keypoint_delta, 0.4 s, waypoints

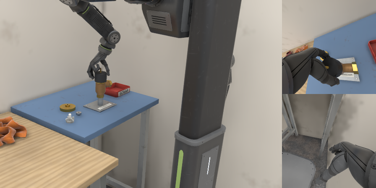R 289 767 1394, -21 93 -30, -57 13 81, 81, tips 13 -10 103, 18 89 104, 3 90 105, -11 90 102, -24 88 86. L -171 422 1408, 26 97 -1, 97 -26 -2, 64, tips 12 -2 105, 20 -79 106, 5 -78 105, -8 -36 47, -18 -35 42. Base. Camera 1402, 2 34 94, 100 -6 0

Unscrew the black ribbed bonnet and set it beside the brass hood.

R500500500500500500500499500 L520500527414498367510501522t500502500i500499500m500499500r500500505l501503504 B500500500
